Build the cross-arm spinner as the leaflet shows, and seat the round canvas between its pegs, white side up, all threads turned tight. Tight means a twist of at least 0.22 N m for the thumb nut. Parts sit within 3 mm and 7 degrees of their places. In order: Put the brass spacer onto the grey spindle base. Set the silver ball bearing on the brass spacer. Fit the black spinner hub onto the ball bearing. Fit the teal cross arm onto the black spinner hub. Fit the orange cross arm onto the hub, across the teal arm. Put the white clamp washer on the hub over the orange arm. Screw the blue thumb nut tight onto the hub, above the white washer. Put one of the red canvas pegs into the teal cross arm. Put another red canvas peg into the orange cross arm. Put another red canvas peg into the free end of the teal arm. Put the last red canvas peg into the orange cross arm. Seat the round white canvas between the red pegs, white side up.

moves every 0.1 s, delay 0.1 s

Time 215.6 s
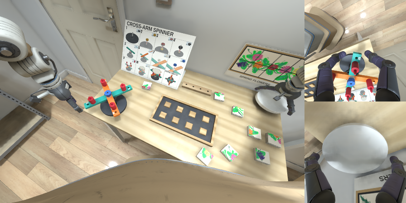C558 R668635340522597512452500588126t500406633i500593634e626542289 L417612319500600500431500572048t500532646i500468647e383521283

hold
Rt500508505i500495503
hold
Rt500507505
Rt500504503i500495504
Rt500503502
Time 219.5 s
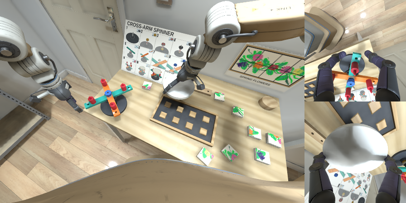C558 R525606344487597521417501444126t500420642i500580643e581519311 L417612319500600500431500572048t500532646i500468647e384521283

R437489501500478501500
R445490501500481501500
R456492501501485501500
R469494500501489501500
R480495499501493500500
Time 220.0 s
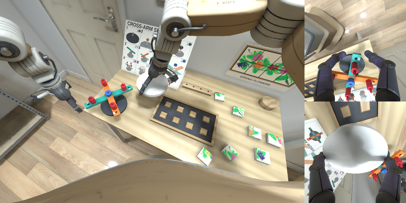C558 R498602344481597515438500421126t500420642i500580643e559519310 L418612319500600500431500572048t500532646i500468647e384520283

R491496499501497500500
R498498499
R501499500500500501500
hold
hold
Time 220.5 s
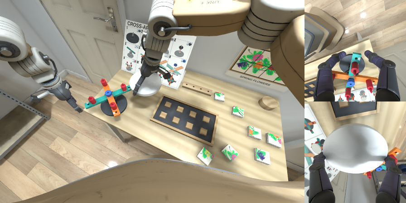C558 R495602345480597515441500419126t500420642i500580643e556519310 L418612319500600500431500572048t500532646i500468647e384520283

hold
hold
R503498498
R504499498
R504499499
hold
